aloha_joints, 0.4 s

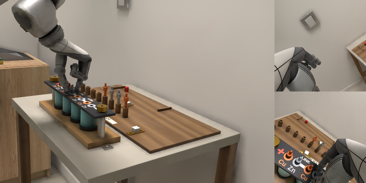R joints 117 58 -98 131 -107 71 -76, 472 -93 96, 1 0 -100, 100 -1 1, 5, tips 16 35 134, 18 63 136, 7 48 68, -12 46 60. L joints 77 90 -36 125 91 -92 57, 539 342 305, 0 0 -100, -100 0 0, 104, tips 9 10 133, 25 -112 135, 6 -113 135, -11 -113 131. Torso joints 587. Base. Camera 111 -868 343, 58 76 -28, 81 -59 7
[1.351, 1.573, -0.623, 2.188, 1.595, -1.598, 0.988, 1.00, 0.009, 0.010, 0.133, 0.025, -0.112, 0.135, 0.006, -0.113, 0.135, -0.011, -0.113, 0.131, 2.050, 1.004, -1.707, 2.287, -1.870, 1.245, -1.335, 0.05, 0.016, 0.035, 0.134, 0.018, 0.063, 0.136, 0.007, 0.048, 0.068, -0.012, 0.046, 0.060, 0.587, 0.000, 0.000, 0.000]

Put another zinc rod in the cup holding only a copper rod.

[1.352, 1.573, -0.623, 2.188, 1.595, -1.598, 0.988, 1.00, 0.009, 0.010, 0.133, 0.025, -0.112, 0.135, 0.006, -0.113, 0.135, -0.011, -0.113, 0.131, 2.051, 1.004, -1.706, 2.287, -1.868, 1.246, -1.335, 0.11, 0.015, 0.031, 0.134, 0.017, 0.068, 0.136, 0.007, 0.048, 0.069, -0.012, 0.046, 0.061, 0.587, 0.000, 0.000, 0.000]
